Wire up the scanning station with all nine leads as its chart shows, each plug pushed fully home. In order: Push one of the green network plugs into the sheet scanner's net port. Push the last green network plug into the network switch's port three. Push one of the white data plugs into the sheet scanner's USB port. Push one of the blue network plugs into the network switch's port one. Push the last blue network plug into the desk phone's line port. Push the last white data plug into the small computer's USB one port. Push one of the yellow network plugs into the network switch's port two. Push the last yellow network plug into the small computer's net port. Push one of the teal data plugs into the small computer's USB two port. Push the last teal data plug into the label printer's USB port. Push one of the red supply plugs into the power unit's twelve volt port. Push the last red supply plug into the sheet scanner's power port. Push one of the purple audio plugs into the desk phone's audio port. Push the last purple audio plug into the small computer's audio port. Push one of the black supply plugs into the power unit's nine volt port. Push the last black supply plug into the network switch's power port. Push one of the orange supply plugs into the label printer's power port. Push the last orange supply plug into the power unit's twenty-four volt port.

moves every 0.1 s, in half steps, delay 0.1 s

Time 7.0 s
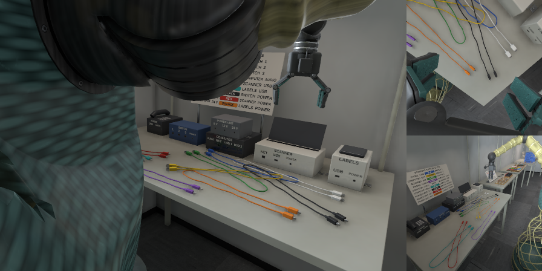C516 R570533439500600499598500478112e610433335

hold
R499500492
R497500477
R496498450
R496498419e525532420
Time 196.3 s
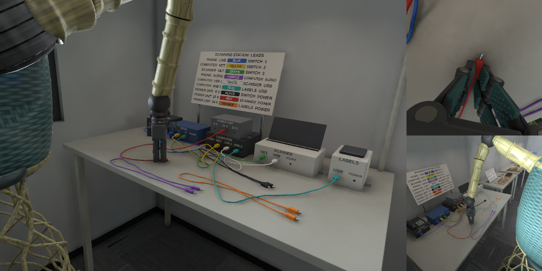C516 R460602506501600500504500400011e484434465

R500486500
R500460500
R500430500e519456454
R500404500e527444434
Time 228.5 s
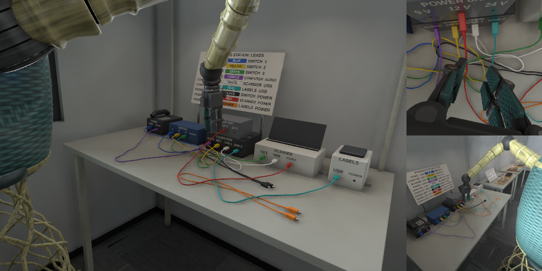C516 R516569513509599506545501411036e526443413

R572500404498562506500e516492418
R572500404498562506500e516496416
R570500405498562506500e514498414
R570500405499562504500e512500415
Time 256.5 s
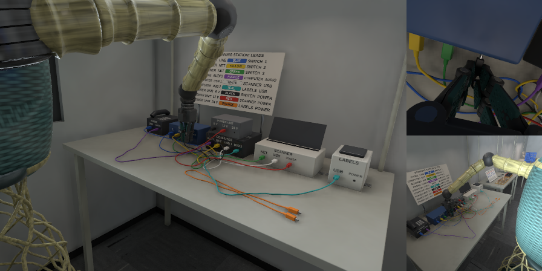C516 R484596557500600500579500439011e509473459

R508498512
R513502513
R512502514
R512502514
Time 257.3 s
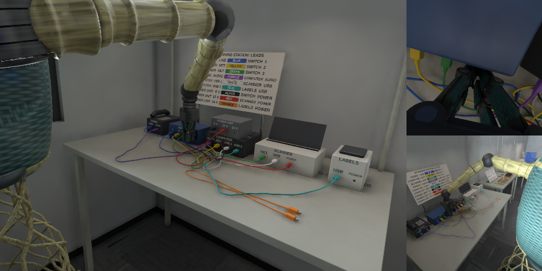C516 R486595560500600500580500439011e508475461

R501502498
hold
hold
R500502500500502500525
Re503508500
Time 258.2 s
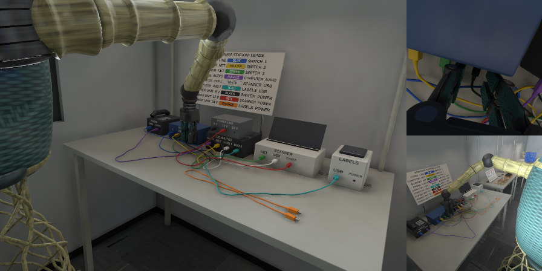C516 R486596560500600500579500439036e508475460

R500492500
R498480499
R492456491
R482430478e509448476
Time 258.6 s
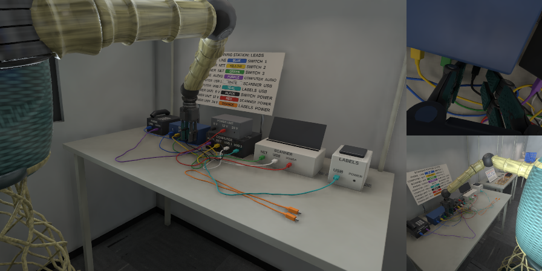C516 R486594560500600500579500439036e509473460

R478412460500502500500e515430458
R482406439499506502500e519422447
R504422421497514500500e528426430
R532450405497524500500e537440415
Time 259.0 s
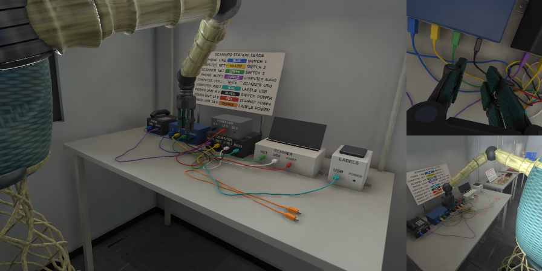C516 R482577551500600501578500437036e511459451

R555476393499532502500e545456405
R566490391499534502500e544466402
R569498391499534502500e540474404
R567502393497536500500e537478402
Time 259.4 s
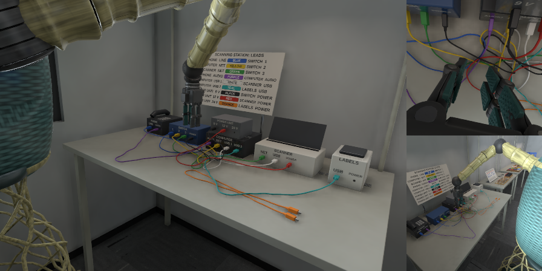C516 R492569530500600501563500422036e520448432

R569500394497536500500e533482401
R571500395499536502500e528484400
R570500392499536502500e527486396
R569500394497536500500e523490393
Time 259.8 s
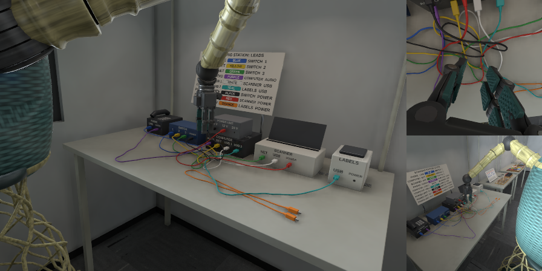C516 R507570507500600501540501408036e527444410

R569500394498536499500e518494394
R569500394498534499500e513496393
R569498394497534500500e511500393
R569500394497536500500e507504391
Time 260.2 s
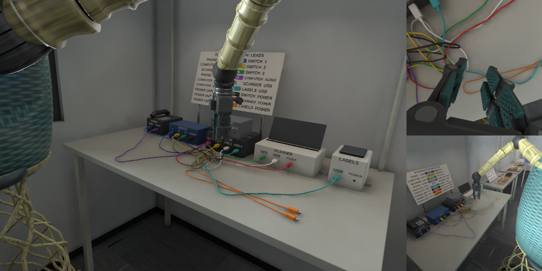C516 R521570484500600501515501401036e531442386

R569500394498536499500e503508390
R571500395498536499500e499512389
R569500394498536499500e495516391
R569500394498534499500e490518390
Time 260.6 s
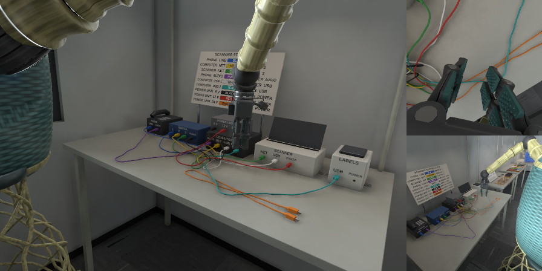C516 R536570461500600501488501401036e532444362

R572498394497534500500e488526393
R570498392497536500500e484530395
R569502394498536499500e480534397
R571506395498536499500e479542404
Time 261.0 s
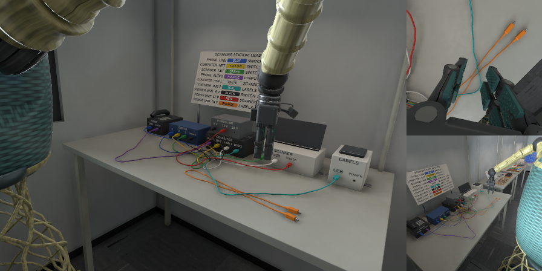C516 R551570439499600501463501407036e530450337

R564516403498532499500e481544418
R553534420498526499500e486540443
R538548443496518499500e497532475
R520556472496510499500e508520503
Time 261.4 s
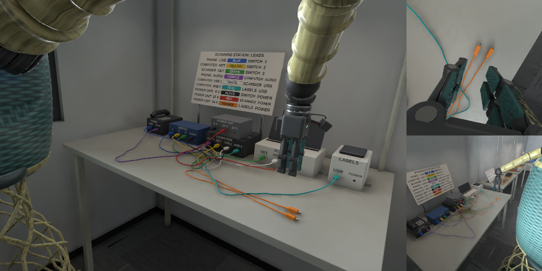C516 R564574419500600502443501418036e526460319

R506546492
R500532500
R499514502
R497504500
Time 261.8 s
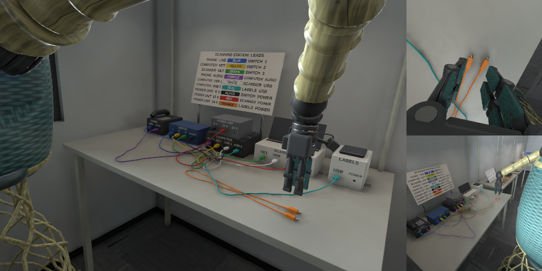C516 R566584415500600500439500421036e527463320

R497500500
hold
hold
R499512504500502500490
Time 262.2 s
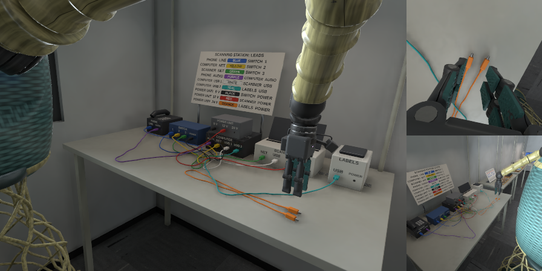C516 R566584415500600500439500421036e527463321

R494524513500504500500
R491538524500506500500
R489548527500508500500e519506543
R492548519
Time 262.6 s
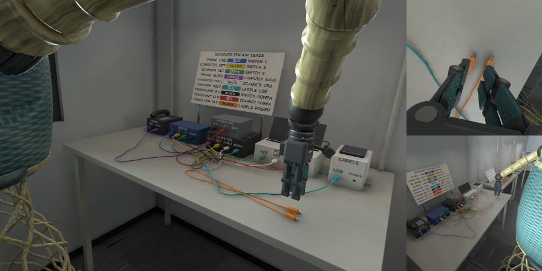C516 R566590417500600500437499422026e530462327

R495542509501502498500
R498534503
R497530500
R499524502
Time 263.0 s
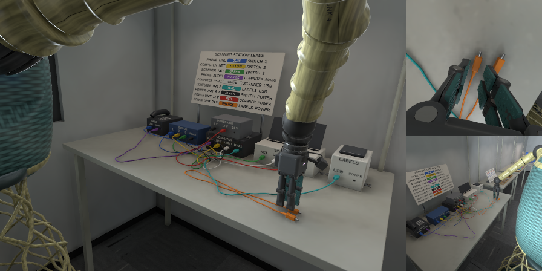C516 R565599420500600500435500424026e533464334

R499518502
hold
hold
hold
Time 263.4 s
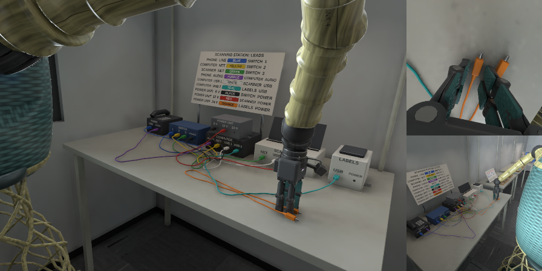C516 R565602420500600500435500424026e534465336

R498506499500502500474
hold
hold
hold
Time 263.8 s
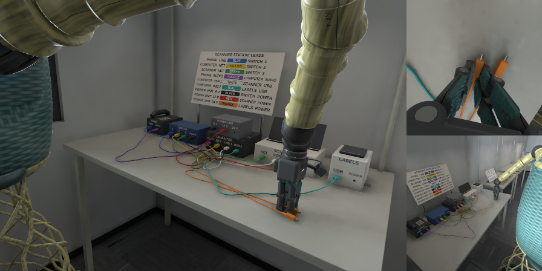C516 R564603420500600500435500424011e534465336

R500498503
R500486503e497504488
R500462500
R498434499
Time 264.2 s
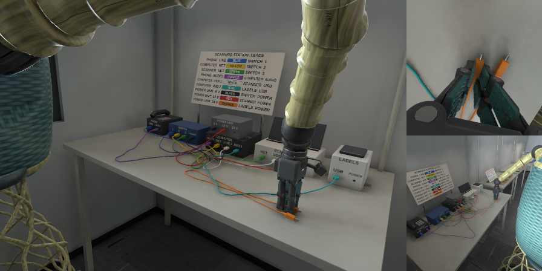C516 R565602420500600500435500424011e533465335

R512418504500488500500
R538418517500468500500e490480487
R563436527497448500500e503492515
R579464532497438500500e513496541
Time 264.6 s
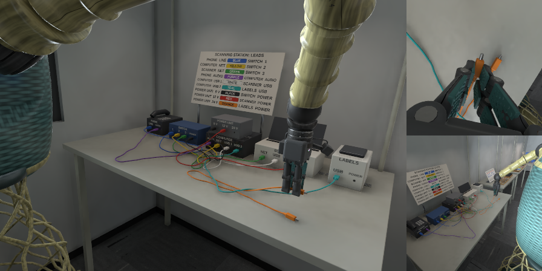C516 R568586421500600501443501418011e530461329

R585486534498432499500e519504553
R587496536501430498500e521512557
R585498534501430498500e521518557
R588498534500430497500e520520559
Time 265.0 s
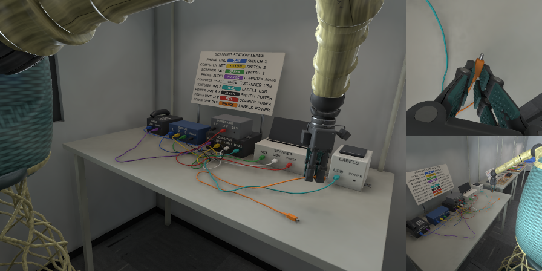C516 R586582428499600500489500401011e534462340

R588500534500430497500e518524561
R585500534501430498500e517526562
R585502534502432497500e519534566
R587508536501434496500e517540572
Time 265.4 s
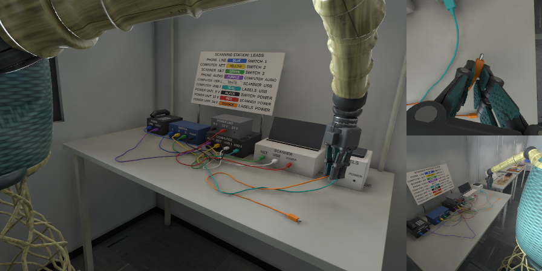C516 R605582435499600500540500409011e539467354

R578522534500440497500e514548572
R564538533500452497500
R546546526501470496500
R526546518501486496500
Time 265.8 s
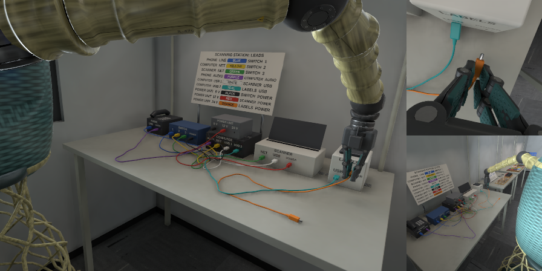C516 R622587442499600500575501434011e542477370

R511538512
R505526507
R503512505
R499504502500500500500
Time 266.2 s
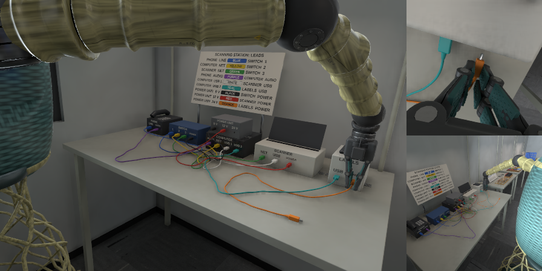C516 R626595445500600500579500439011e542484377

hold
hold
hold
R499498502
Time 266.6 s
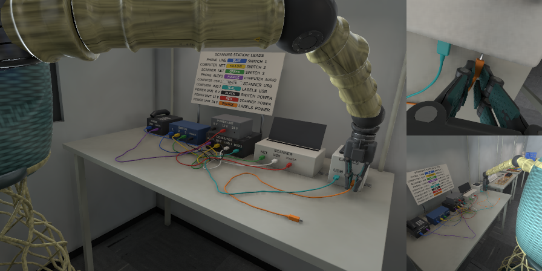C516 R626596446500600500579500439011e542485378

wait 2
R497496500
hold
R499498502
hold
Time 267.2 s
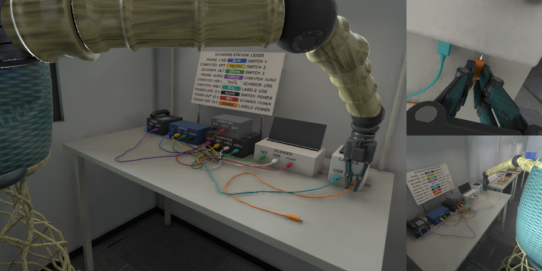C516 R626596446500600500579500439011e542484378

hold
R499498502
R500500503
R502500507
R504498508
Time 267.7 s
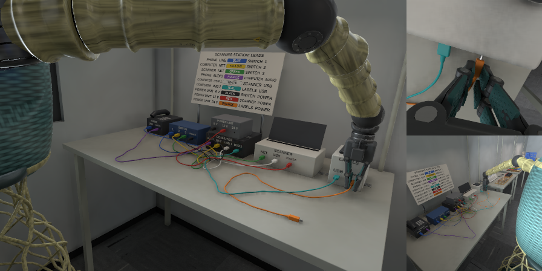C516 R626596446500600500579500439011e542485378

R505498509
R505498509
R506498512
R507498513
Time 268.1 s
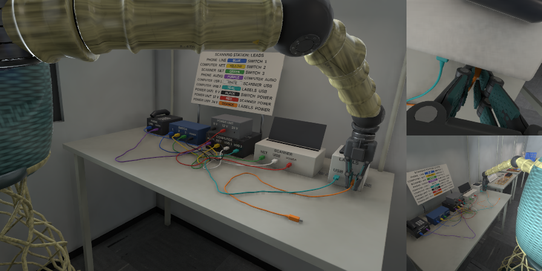C516 R627596448500600500579500439011e542486381

R510494516
R509494515
R510494513
R505494509
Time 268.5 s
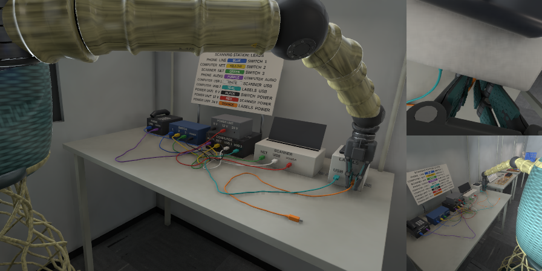C516 R628596449499600499579500439011e542488384

R500494503
R498496499
hold
R497494500
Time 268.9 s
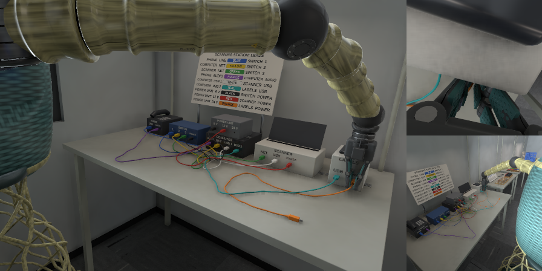C516 R629596449500600500579500439011e542487384

hold
hold
R497494500501500498525
hold
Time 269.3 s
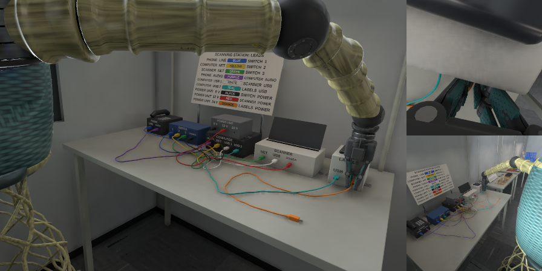C516 R629596450500600500579500439011e542487384

hold
hold
R500494500
R498482499
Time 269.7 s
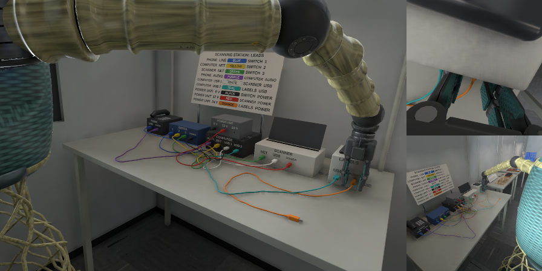C516 R629596449500600500579500439036e542486383

R492468491e500482474
R479458475e501470450
R464454459500506500500
R445454444500516500500
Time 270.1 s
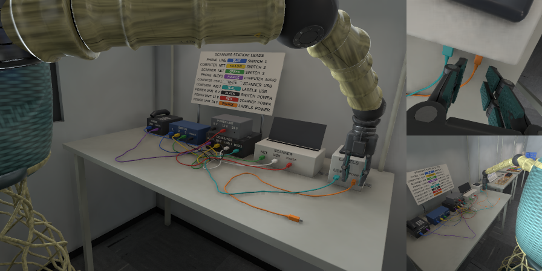C516 R626589446501600500579500438036e542482377

R426464436499532502500
R410480436500550503500e482460391
R402494437500562503500
R402500437500568503500
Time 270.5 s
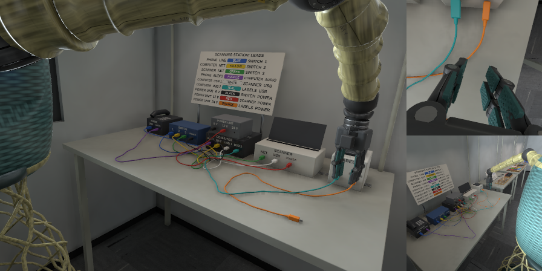C516 R609583433501600501558500419036e539471355

R402500440500570503500e473484405
R399502438499570504500e470498400
R400502439498568503500e467508400
R406500441499566502500
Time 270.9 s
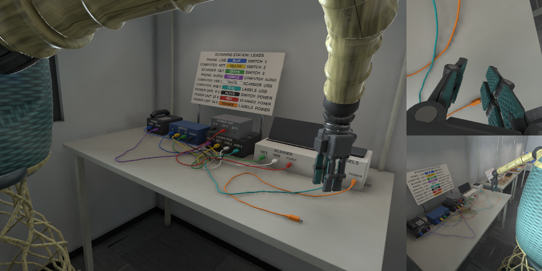C516 R588584419501600501511501401036e533467333

R415502446500560503500
R425502453500552503500
R439502461499544502500e471550431
R452502470498534503500
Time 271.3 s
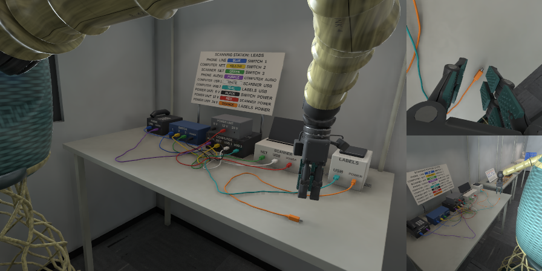C516 R571584409501600501470501405036e525473312

R465502477498524503500
R477500487499516502500
R487500494500510500500
hold
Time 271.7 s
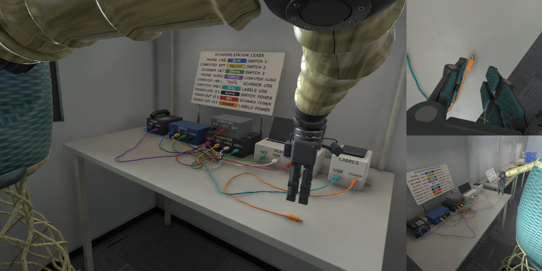C516 R564584405500600501455501411036e521483302

hold
hold
hold
R498498499
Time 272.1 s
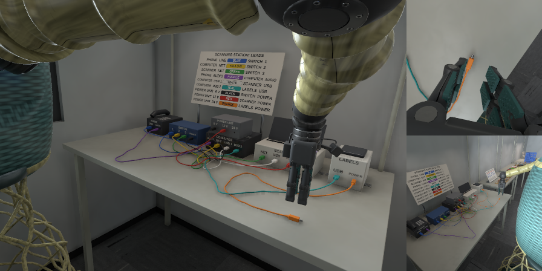C516 R564585405500600500454501411036e520485301

hold
R498498499
hold
hold
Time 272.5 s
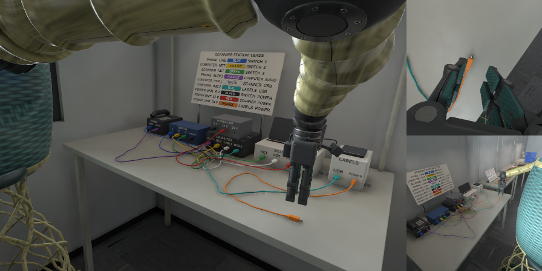C516 R564584405500600501454501411036e520485300

R495510506500502500494
R492524514500504500500
R485540522500506500500
R483548525500508500500
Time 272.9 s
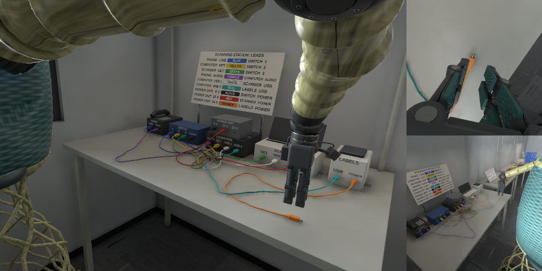C516 R563588406500600500452500412030e521482303

R487546520500506500500e524476550
R493540512500504500500e517492534
R496534505
R499530502
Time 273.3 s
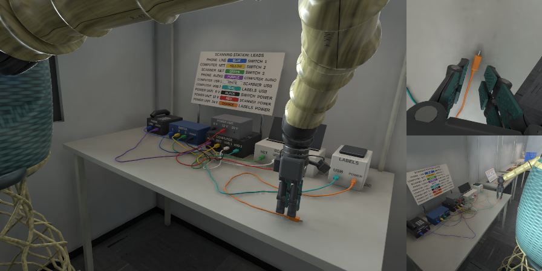C516 R561598410500600499448499414030e527475314

R500524500
R497518500
R497508500
R497504500
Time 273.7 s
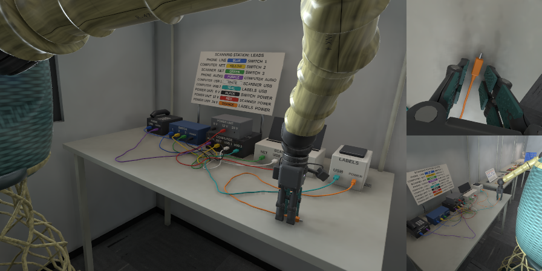C516 R561603409500600500448500414030e528474318

hold
hold
R497504500501500498470
hold
hold
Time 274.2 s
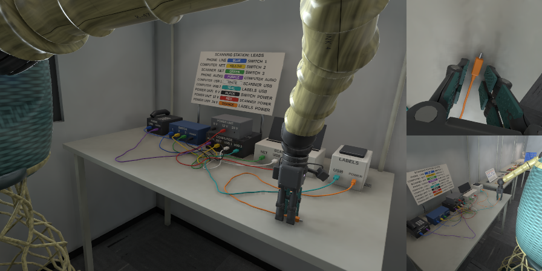C516 R561603409500600500448500414028e528474318

hold
R502504501500500500500
hold
R502496501
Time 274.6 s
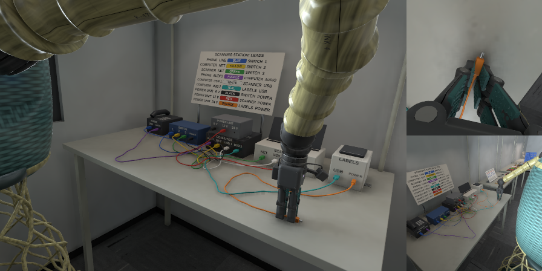C516 R561603409500600500448500414011e528475318

R500484500
R498460499
R497430500e480508458
R499408502e474522446
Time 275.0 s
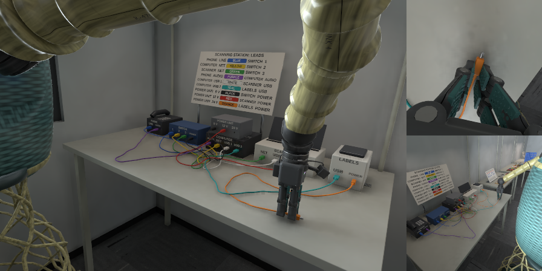C516 R561599409500600500448500414011e527475315

R499396502e472534445
R495398516499494502500e484512469
R483414550497480500500
R472436583497468500500
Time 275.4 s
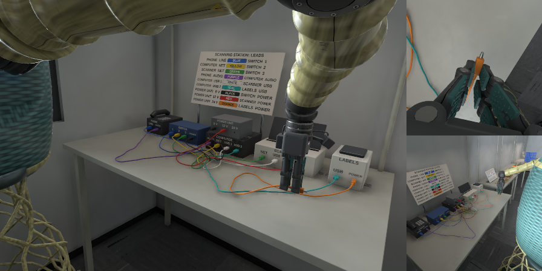C516 R561578411500600501450501414011e522481304

R462464608498460499500
R457482619500456500500e536424618
R456490623500454500500e534450621
R457496622502454501500
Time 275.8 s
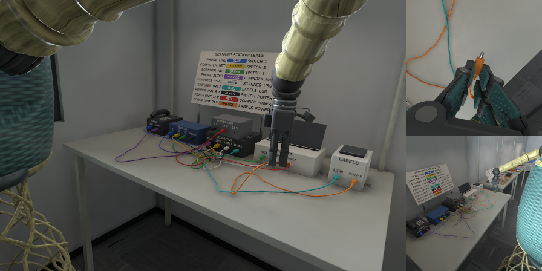C516 R555570430500600499475499403011e529459327

R460500619503454500500
R462500615503456500500e518484606
R467500612502456501500e515492606
R471504610503454502500e509492607
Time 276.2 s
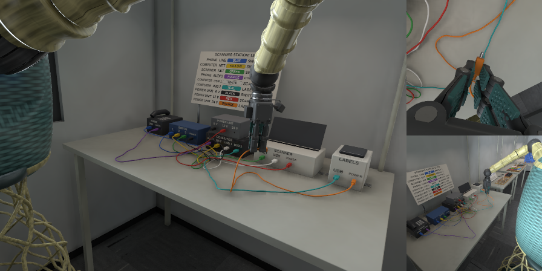C516 R545569456501600499509498400011e534451354

R466504613504454501500e505496609
R461498617503454500500e502502607
R460494619501454498500e498504606
R462498615501456498500e494510605
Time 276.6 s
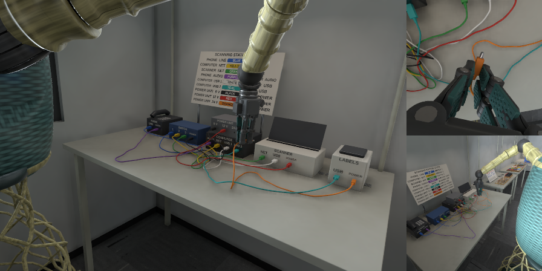C516 R539570480500600499542500409011e535450378

R466502611502456501500e490514602
R469504606502458501500e490520597
R474506597503464500500
R482514583503472500500
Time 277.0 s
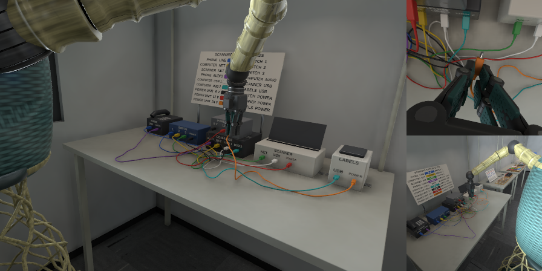C516 R531570504499600499569500427011e533453401

R494522562503482500500
R502524542501488498500
R507520523
R505514509
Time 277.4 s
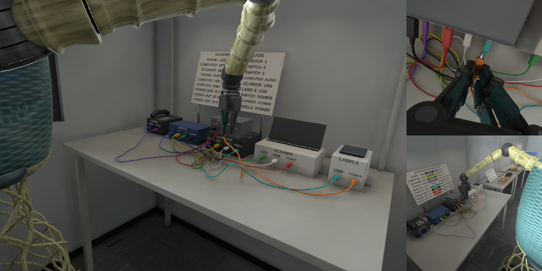C516 R529574518500600499579500439011e531457414

Re504512498
hold
hold
hold
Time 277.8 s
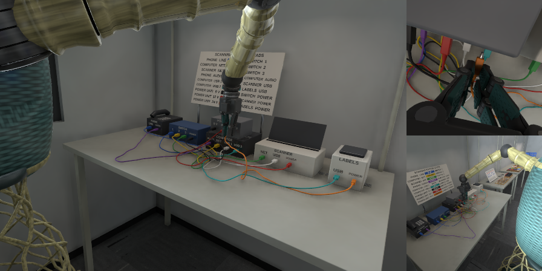C516 R530576519500600500579500439011e531460415

hold
hold
hold
R499500502
